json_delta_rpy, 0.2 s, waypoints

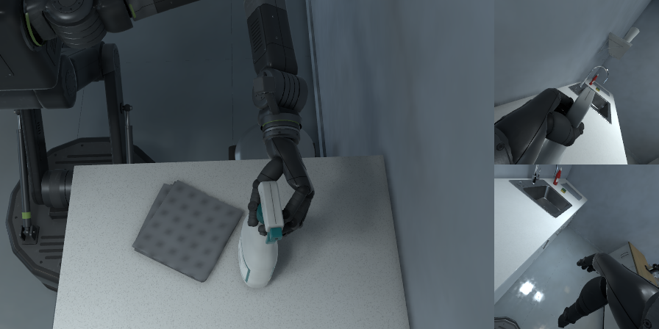R 369 9 354, 0 0 -100, 100 0 0, 96, tips 15 -12 123, 21 106 124, 4 106 125, -13 107 122, -28 104 102. L 447 547 212, 75 -59 -29, -64 -76 -9, 5, tips 15 -36 122, 21 -57 124, 5 -56 124, -12 -61 121, -27 -60 108. Camera 785 542 1031, -47 -1 -88, 2 100 -3

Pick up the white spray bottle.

{"right": {"position": {"x": 0.0, "y": 0.2, "z": -0.2}}, "left": {"position": {"x": 2.8, "y": -2.6, "z": -3.0}, "rotation": {"roll": 3.0, "pitch": 0.0, "yaw": 0.5}, "grip": 0.00, "thumb": {"thumb_x": 4.7, "thumb_y": -21.6, "thumb_z": -8.3}, "index": {"index_x": -1.0, "index_y": 14.1, "index_z": -5.6}, "middle": {"middle_x": 0.1, "middle_y": 2.5, "middle_z": -1.2}, "ring": {"ring_x": 0.4, "ring_y": 4.7, "ring_z": -1.7}, "little": {"little_x": 0.5, "little_y": 1.9, "little_z": -0.8}}}
